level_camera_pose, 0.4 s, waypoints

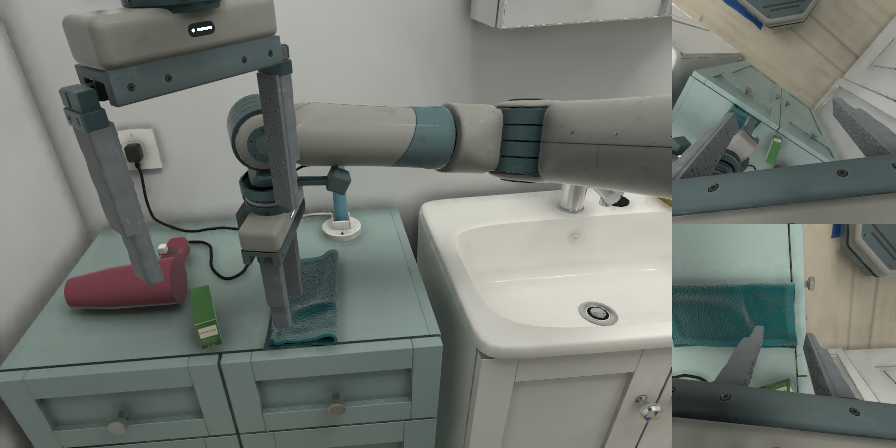R -95 428 502, 0 100 4, -17 4 -98, 54. L -104 188 322, 0 100 0, -67 0 -74, 128. Camera 500, -3 51 86, 100 6 0
R476607376500600504483504402054 L474547330500600500433500426128

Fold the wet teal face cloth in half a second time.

R478608390500600502498502400054 L474547331500600500433500426128
